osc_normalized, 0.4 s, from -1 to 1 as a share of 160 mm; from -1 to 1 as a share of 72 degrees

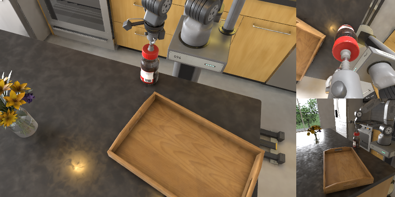R 361 -139 181, 3 -6 -100, -82 -57 1, 0. Base. Camera 939 32 748, -53 -16 -84, -32 95 2

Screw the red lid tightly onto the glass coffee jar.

[0.003, -0.002, -0.056, 0.037, 0.017, 0.000, 1.00, 0.000, 0.000, 0.000]
